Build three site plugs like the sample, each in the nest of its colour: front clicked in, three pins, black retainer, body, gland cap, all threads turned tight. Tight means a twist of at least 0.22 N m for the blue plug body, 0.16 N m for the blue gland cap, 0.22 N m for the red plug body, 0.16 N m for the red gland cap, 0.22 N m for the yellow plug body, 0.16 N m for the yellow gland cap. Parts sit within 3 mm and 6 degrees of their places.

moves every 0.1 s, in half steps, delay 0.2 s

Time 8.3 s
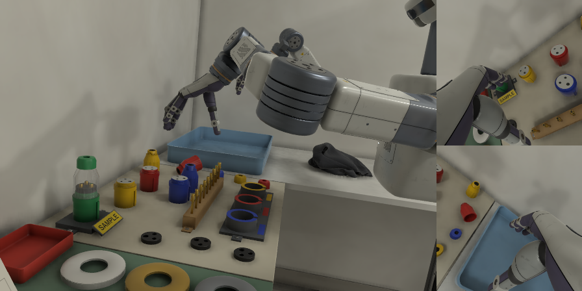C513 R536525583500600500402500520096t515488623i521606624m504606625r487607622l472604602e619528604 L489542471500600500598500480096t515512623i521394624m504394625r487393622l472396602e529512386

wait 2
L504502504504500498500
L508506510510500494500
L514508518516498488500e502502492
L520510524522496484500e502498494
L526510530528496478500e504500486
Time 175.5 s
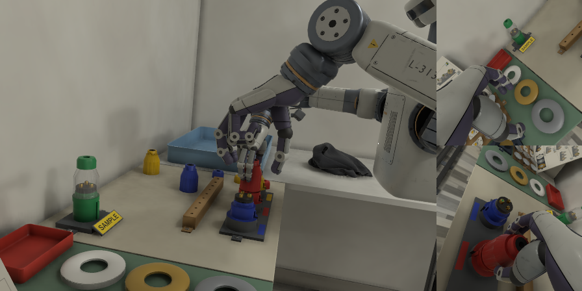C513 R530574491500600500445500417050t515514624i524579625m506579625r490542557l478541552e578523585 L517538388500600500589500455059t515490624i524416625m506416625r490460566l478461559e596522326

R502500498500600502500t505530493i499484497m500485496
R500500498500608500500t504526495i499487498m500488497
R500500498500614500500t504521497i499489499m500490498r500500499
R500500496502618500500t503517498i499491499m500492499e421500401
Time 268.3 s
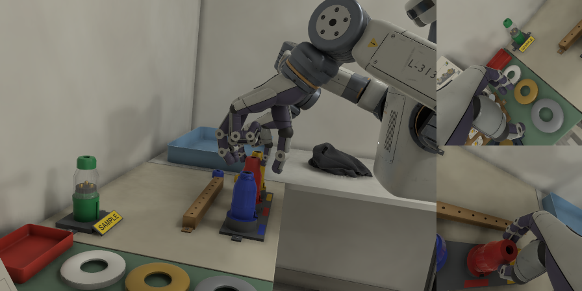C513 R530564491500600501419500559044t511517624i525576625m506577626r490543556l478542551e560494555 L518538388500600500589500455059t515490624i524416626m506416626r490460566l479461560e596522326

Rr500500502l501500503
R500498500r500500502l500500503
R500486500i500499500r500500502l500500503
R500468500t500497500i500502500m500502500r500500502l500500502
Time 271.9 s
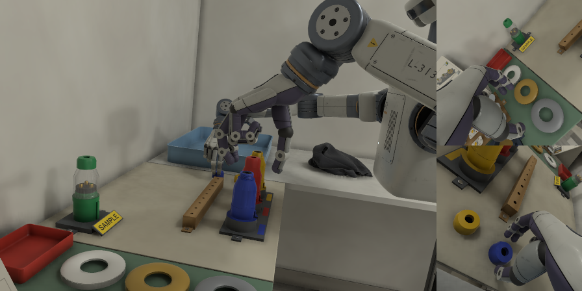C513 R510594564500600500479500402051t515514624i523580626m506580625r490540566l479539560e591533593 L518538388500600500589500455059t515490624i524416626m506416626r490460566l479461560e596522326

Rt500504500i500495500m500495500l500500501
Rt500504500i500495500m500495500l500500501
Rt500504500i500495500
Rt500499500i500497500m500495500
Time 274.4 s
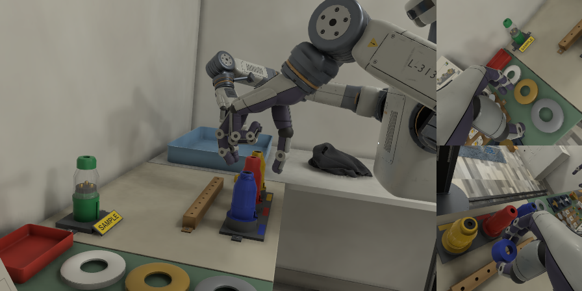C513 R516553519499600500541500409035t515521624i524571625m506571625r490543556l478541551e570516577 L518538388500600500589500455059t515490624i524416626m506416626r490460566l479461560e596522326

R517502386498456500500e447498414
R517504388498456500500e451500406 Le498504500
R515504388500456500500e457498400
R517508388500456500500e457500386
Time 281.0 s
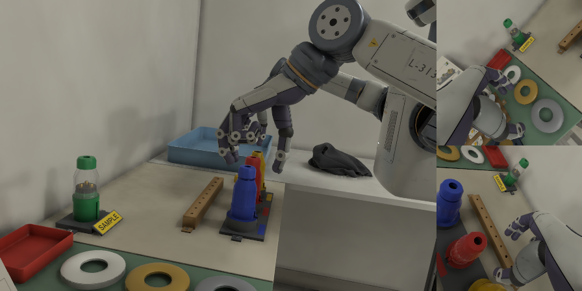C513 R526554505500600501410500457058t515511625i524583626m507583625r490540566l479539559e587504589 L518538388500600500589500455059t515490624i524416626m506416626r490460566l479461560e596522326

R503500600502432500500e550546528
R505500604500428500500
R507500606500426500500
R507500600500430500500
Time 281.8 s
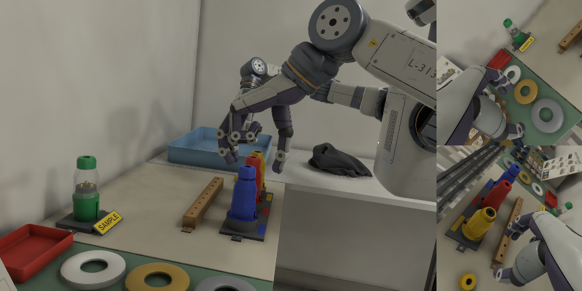C513 R529554545499600499481499402058t515511625i524583626m507583625r490540566l479539559e604518600 L518538388500600500589500455059t515490624i524416626m506416626r490460566l479461560e596522326

R502584526502480500500e492520500
R500598516502488500500
R502604510502494500500
R500598506
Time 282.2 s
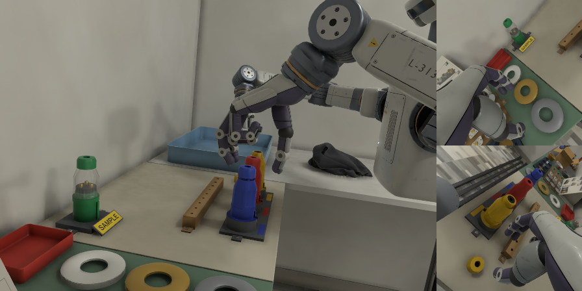C513 R529564554500600500502500400058t515511625i524583626m507583625r490540566l479539559e602521600 L518538388500600500589500455059t515490624i524416626m506416626r490460566l479461560e596522326

R500574504500498500500
R500550502
R500526500
hold
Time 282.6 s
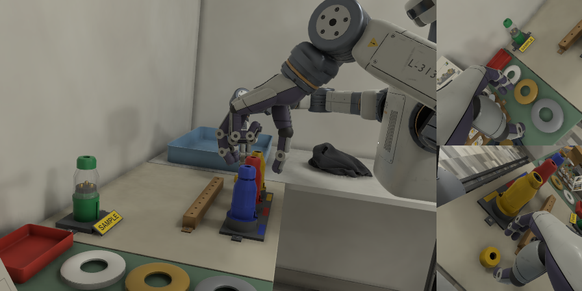C513 R529583555500600500506500400058t515511625i524583626m507583625r490540566l479539559e602528599 L518538388500600500589500455059t515490624i524416626m506416626r490460566l479461560e596522326

R500500498
hold
hold
R500522500t500505500i500495500m500495500e500498500
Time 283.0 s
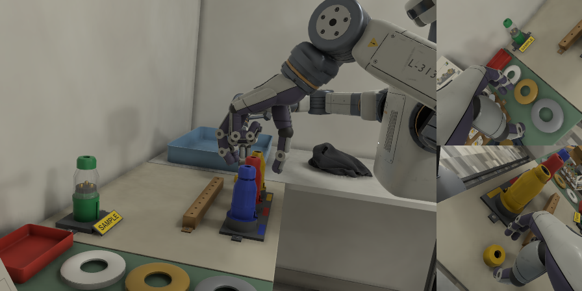C513 R529587555500600500506500400058t515511625i524583626m507583625r490540566l479539559e601529599 L518538388500600500589500455059t515490624i524416626m506416626r490460566l479461560e596522326

R500542500
R500550500t500500499i500499500m500499500
R500542502t500505500i500498500m500498500
R502528502t500504500i500495500m500495500
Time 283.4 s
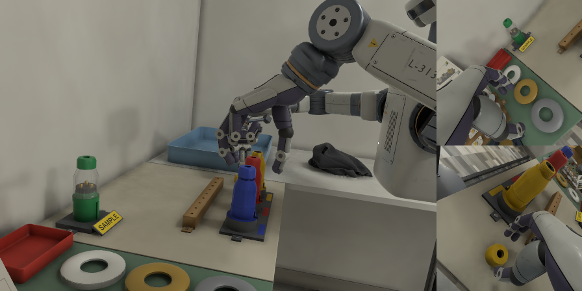C513 R529590555500600500506500400051t515514625i524580626m507580625r490540566l479539559e601529599 L518538388500600500589500455059t515490624i524416626m506416626r490460566l479461560e596522326

R502512500m500495500
Rt500504500i500494500m500495500
R500500500t500504500i500494500m500495500
Rt500504500i500494500m500495500
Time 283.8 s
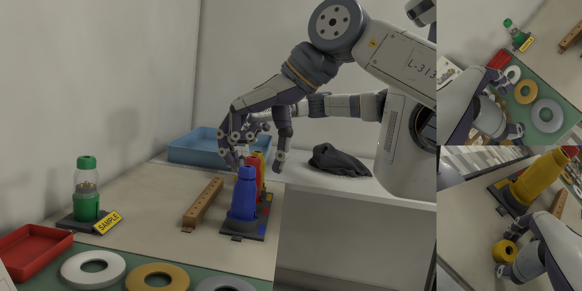C513 R529597555500600500506500400043t515517624i524576626m507576625r490540566l479539559e601532598 L518538388500600500589500455059t515490624i524416626m506416626r490460566l479461560e596522326

Rt500499500i500494500m500495500
Rt500507499i499497499m500498499
Rt501515497i499495498m499496498r500500497l500500498
Rt502522495i499493498m499494497
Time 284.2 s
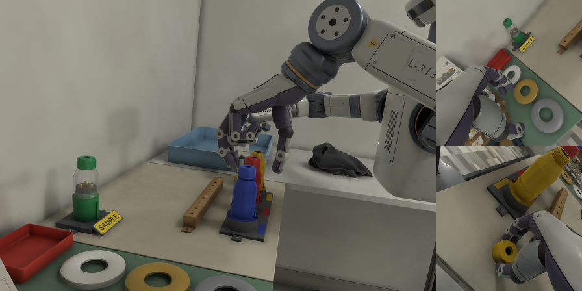C513 R529597555500600500506500400038t515518625i524571626m507572626r490540566l479539559e601532598 L518538388500600500589500455059t515490624i524416626m506416626r490460566l479461560e596522326

R500486500t502520496m500492498r500500497l501500497
R500462500i499490498m500491498r500500497
R500432498500498502500i499489498l501501498
R500406494500496500500t501518496m500490497r500500497l500500498
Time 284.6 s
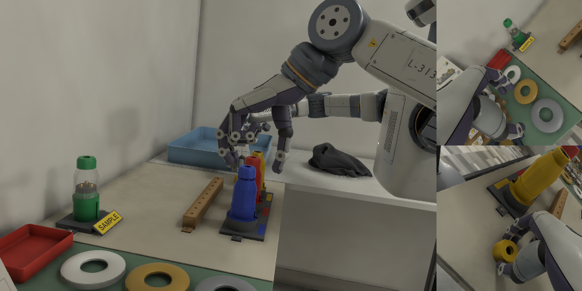C513 R530596555500600500506500400035t515521624i524571625m506572625r490540563l479539557e601532598 L518538388500600500589500455059t515490624i524416626m506416626r490460566l479461560e596522326

R502390488500492500500e498460502
R504386482500486500500r500501497l500500498e488456498
R506388470500476500500
R510398454500464498500r500501498l500501498
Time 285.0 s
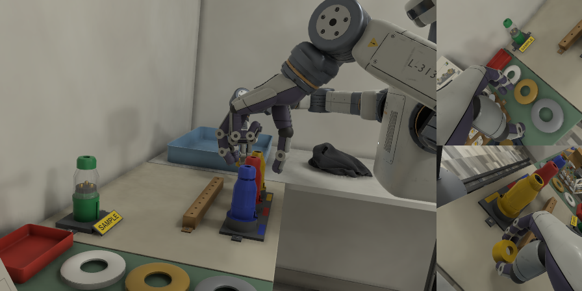C513 R530581555500600500508500400035t515521624i524570626m507572625r490540561l479540555e601526599 L518538388500600500589500455059t515490624i524416626m506416626r490460566l479461560e596522326

R515418436500448498500
R517448418500434500500r500501498l500501498
R519476406500424500500e422482453
R521494404502420500500
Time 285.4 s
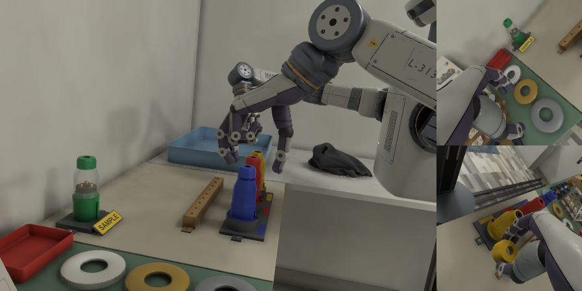C513 R531560547499600500527500404035t515521624i524570626m507572625r490541558l478540553e595519596 L518538388500600500589500455059t515490624i524416626m506416626r490460566l479461560e596522326

R521502410502426498500t502519496r500502499l500501499
R517508426500440498500
R512514450498458500500
R508518474498478500500
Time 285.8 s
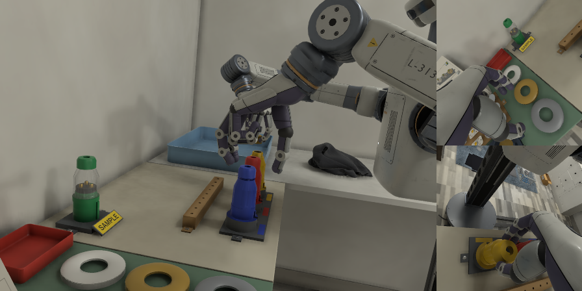C513 R536555527499600501577501436035t515521624i524570626m507572625r490542556l478541551e579517586 L518538388500600500589500455059t515490624i524416626m506416626r490460566l479461560e596522326

R502516492500492500500
hold
hold
R500500500
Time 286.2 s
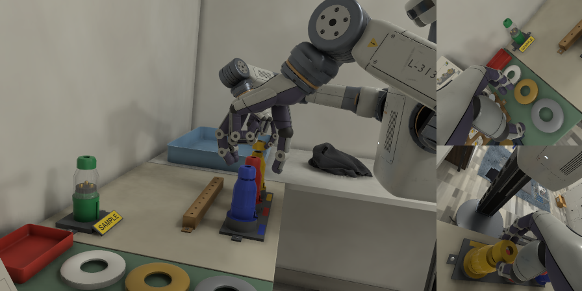C513 R538558520499600500588501452035t515521624i524570626m507572625r490543556l478542550e573519581 L518538388500600500589500455059t515490624i524416626m506416626r490460566l479461560e596522326

hold
hold
R500504502
R498506502498500498500
R498510502
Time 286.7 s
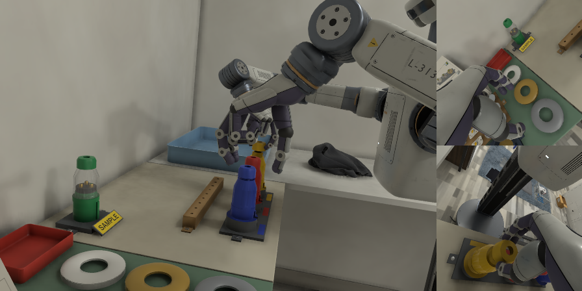C513 R538558520499600500588501453035t515521624i524570626m507572625r490543556l478542550e573519581 L518538388500600500589500455059t515490624i524416626m506416626r490460566l479461560e596522326

R498512502
R500516500
R500518500e500500500
hold
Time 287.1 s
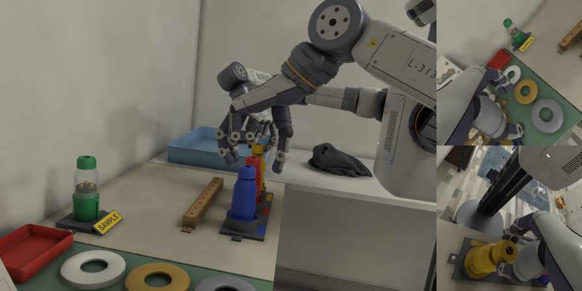C513 R537560520500600499588500453035t515521624i524570626m507572625r490543556l478542550e573520581 L518538388500600500589500455059t515490624i524416626m506416626r490460566l479461560e596522326

hold
hold
hold
R500504500500526500500 Lt500498500m500501500
R500504498500554500500 Lt500492500i499502500m500504500r500500499l500500499
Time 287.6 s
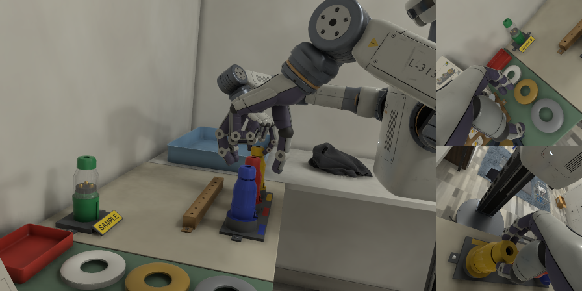C513 R537562520500600499588500453035t515520624i524570626m507571625r490543556l478542550e574520581 L518538388500600500589500455059t515490624i524416626m506416626r490460566l479461560e596522326

R502502498500584500500t503520495 Lt500499500i500499500m500501500r499500500l501500500
R502502498498604500500e578498557 Li500501500r499500500
R500502498498616500500 Lt500503500r500500501
R500502500498618500500
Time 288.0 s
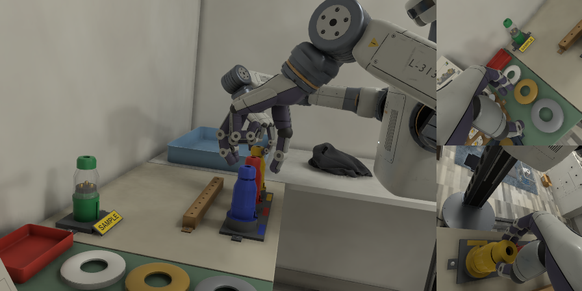C513 R537562520500600500568500427035t515520624i525569626m507571625r490543556l478542550e579521586 L518538388500600500589500455053t515486625i524417626m506419626r490460566l479461559e596522326

R500502500498616500500e590486547
R500502498498612500500
R500502498498604500500
R500500498498598500500
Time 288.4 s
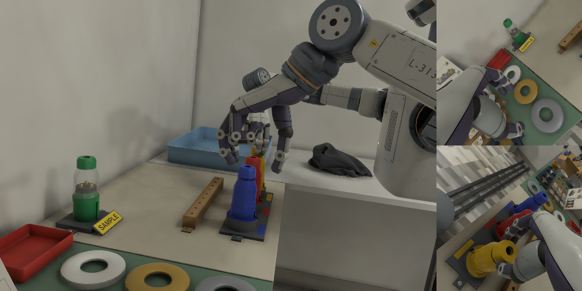C513 R537562520499600500494500400035t515521624i525570626m507571625r490543556l478542550e597519597 L518538388500600500589500455056t515489624i524417626m506417626r490460567l479461560e596522326

R500500498498592500500
R500502498498590500500
R500500498500592502500
R500502498500596500500
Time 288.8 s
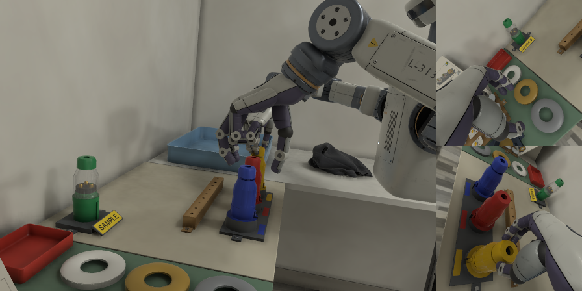C513 R537562520500600500437500422035t515521624i525570626m507571625r490543556l478542550e606516601 L518538388500600500589500455056t515489625i524417626m506417626r490460567l479461560e596522326

R500502498500600500500
R500502500500606500500
R498502500500612500500t505519496
R498502500500608500500e397476433 L500496506500498500500
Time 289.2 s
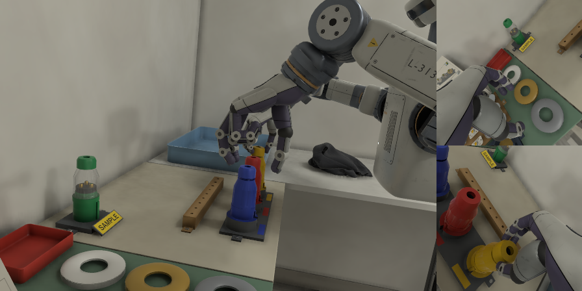C513 R537562520500600500401500484035t515521624i525570626m507572625r490543556l478542550e600514598 L518538388500600500589500455056t515489625i524417626m506417626r490460567l479461560e596522326

R500500500502590500500 L502486522500492500500
R500500500502564500500t502511498i499494499m500495499e440474447 L504482546500486500500
R500502498502532500500t500501500i500499500m500499500e470476472 L505492574500478500500
R500500500500500500500t499498500i500502500m500502500 L507502596500472500500
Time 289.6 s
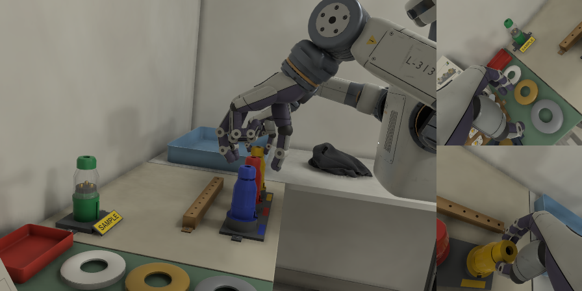C513 R537562520500600500415500553035t516521624i525570626m507571625r490543556l478542550e581510587 L518537390500600500590500457056t515489625i524417626m506417626r490460567l479461560e594521326

R500500500500468500500t500496500i500504500m500504500e528494520 L509512608500468500500e408452535
R500502500500436500500t500496500i500504500m500504500 L509518612500466500500
R502500500500408500500 L509522610500466500500
R502500502500392500500t500499500i500503500m500501500r500499502l500499501e603520565 L509524608500466500500
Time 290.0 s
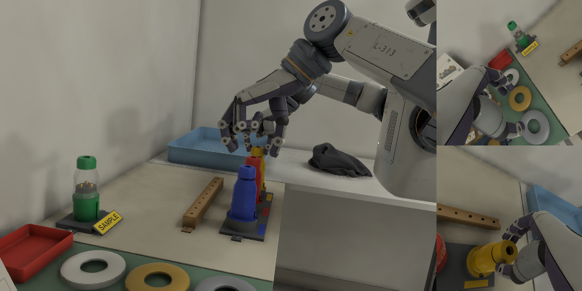C513 R536562520500600501417500556040t515519624i525573626m507574625r490543556l478542550e580507585 L519537408500600500597500474056t515489625i524417626m506417626r490460567l479461560e580515331

R502498502500390500500t500501500r500498506l501498505 L509522602500468500500
R500498502498396502500i499501500r500499504l500498504 L509522596500470500500
R498498502498404502500r500497504l501499506 L507522586502472500500e417458601
R498498502498410502500i499500499r500498504 L505522582502474500500
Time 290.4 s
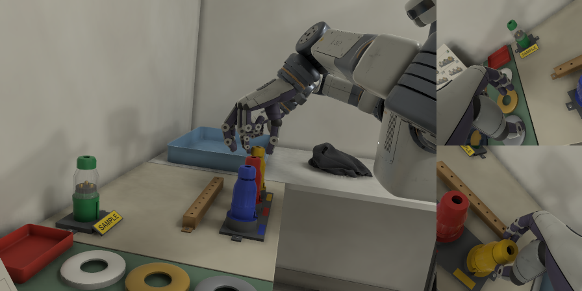C513 R537563520501600501400501491045t515516624i525576626m507577625r490542558l478541552e598510597 L521541429500600499600500497056t515489625i524417626m506417626r490460567l479461560e557504346

R498498500498412500500l501499504 L505522578500474500500
R498500502498414500500l500500502 L507524578500476500500
R498500502498414500500r500500502 L505524574500478500500e461466602
R500500500500406500500l500500501e458538488 L505526564500480500500e473466588
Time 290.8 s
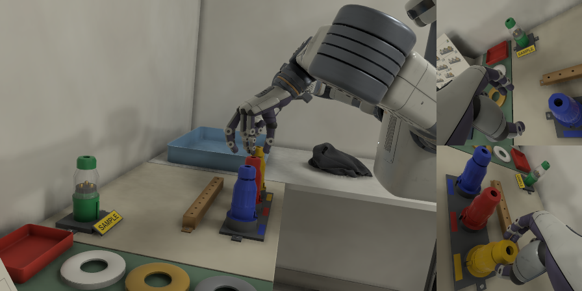C513 R537562520500600501427501432044t515517624i524576625m507577625r490539563l479539558e606513600 L523546447500600500599500516056t515489625i524417626m506417626r490460567l479461560e541497367

R500500498500392502500r500501501 L506526552500484500500t500498500i500502500m500503500e483472576
R500502500500384500500r500501501 L502536532502490500500t500495500i500504500m500505500e488494548
R498500498500382500500 L500548512i500504500m500505500e490510524
R500500496500382500500 L500552500t500499500i500501500m500501500
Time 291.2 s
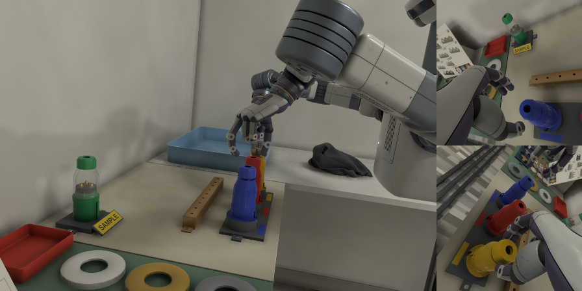C513 R537563520500600500485500401044t515517624i524577625m507577625r490539565l479539559e598520598 L524551460500600499595500530055t515488625i524418626m506418626r490460567l479461560e534491386

R502500498500382500500t500502500i500498500m499497500 L500546498t501485498i499508499m500508498r500500498l500500499
R502500500502396500500t500505500i500496500m499495500 L500530500t500496500i500505500m500506500r500500499l499500500
R500500502502418500500m500495500e444494454 L500514500t500496500i500506500l499500500
R500502500502448500500t499500500i500496500m500495500 Lt500503500i500505500m500499500l500500501
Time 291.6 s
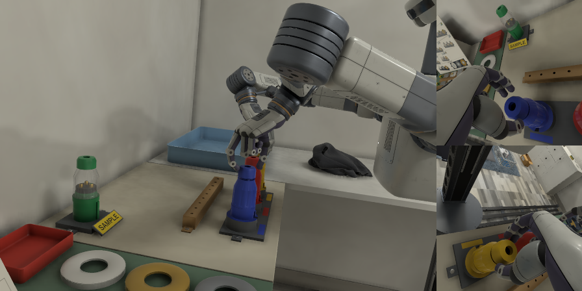C513 R537562520500600499562499422044t515517624i524576625m507576625r490540566l479539560e581522587 L524561462500600500595500532045t515483624i524422626m506423625r490460566l479461560e532495390

Ri500496501m500499500 Lt501486498i499507499m500506498l501500499
R500500500t499506499i500499500m500498499 Lt503466489i498515495m500515494r500500498l501499497
R500500502502500502500t500515497i500497499m500496498r500500497l500500498 Lt503462486i498516495m500518494r500500497
Rt501521495i499494498m500492497l501500497 Lt503462486i498518495m500519494
